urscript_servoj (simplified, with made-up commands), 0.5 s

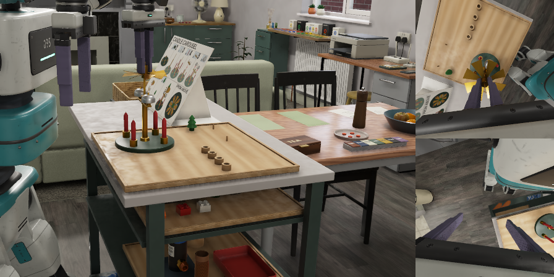R joints -34 134 75 130 -44 88 -102, 259 -160 1124, 0 0 -100, 0 100 0, 128. L joints 142 64 -114 121 -60 99 20, 335 280 1106, 1 0 -100, -58 -81 -1, 18. Torso joints 364. Camera 568 -1217 1357, -3 96 -29, 100 4 3
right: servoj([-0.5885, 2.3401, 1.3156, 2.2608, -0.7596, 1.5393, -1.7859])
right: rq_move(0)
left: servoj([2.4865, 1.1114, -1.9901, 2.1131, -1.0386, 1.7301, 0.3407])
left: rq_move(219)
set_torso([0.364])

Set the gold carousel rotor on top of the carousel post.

left: servoj([2.4600, 1.1285, -2.0003, 2.1429, -1.0711, 1.7028, 0.3481])
left: rq_move(197)
